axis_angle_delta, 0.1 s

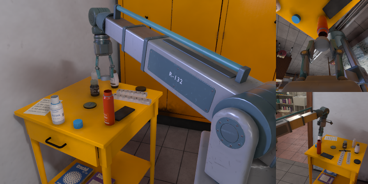R 562 -367 230, -9 12 -99, -82 -58 0, 39. Base. Camera 147 419 548, 30 -86 -41, -95 -32 0

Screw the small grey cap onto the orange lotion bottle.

position: -0.7 0.1 -0.8; rotation: 0.17 0.00 0.99 3.8; gripper: 3.0
base: 0.0 0.0 0.0
